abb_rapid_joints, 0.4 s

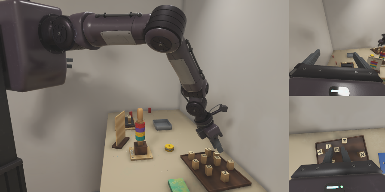R joints 3 92 -43 89 -32 -20 -41, 389 -643 87, 29 -39 -88, -80 -60 0, 27. L joints -20 31 36 133 -57 12 -142, 451 216 399, 70 -71 -7, -70 -67 -24, 110. Torso joints 825. Base. Camera -397 -720 475, 86 45 -23, 46 -89 0
T_ROB_R: MoveAbsJ [3.3,92.1,-43.1,89.0,-31.8,-19.8,-40.8], vmax, fine, tool0;
T_ROB_R: g_MoveTo 26.8;
T_ROB_L: MoveAbsJ [-20.1,30.7,35.9,133.0,-57.2,12.0,-142.1], vmax, fine, tool0;
T_ROB_L: g_MoveTo 110.0;
Set_torso [825.4];
Set_base [0.0,0.0,0.0];

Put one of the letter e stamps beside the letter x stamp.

T_ROB_R: MoveAbsJ [3.0,89.0,-43.2,86.5,-30.6,-20.6,-42.9], vmax, fine, tool0;
Set_base [0.0,0.2,0.0];
